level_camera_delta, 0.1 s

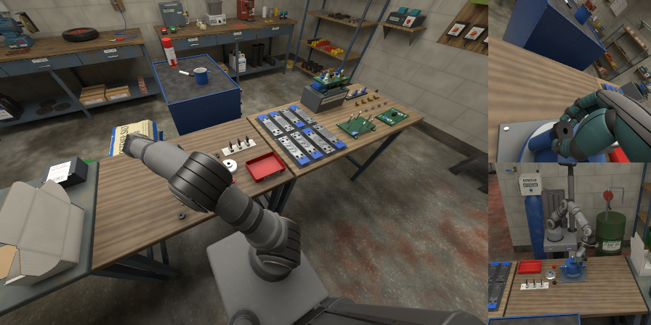R -284 527 439, 0 100 0, 37 0 93, 23, tips 12 20 105, 21 55 105, 6 56 105. Base. Camera 659, 0 78 63, 100 0 0

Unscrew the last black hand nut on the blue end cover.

R499499499500430500485t502516496i499491498m499494498 B500500500
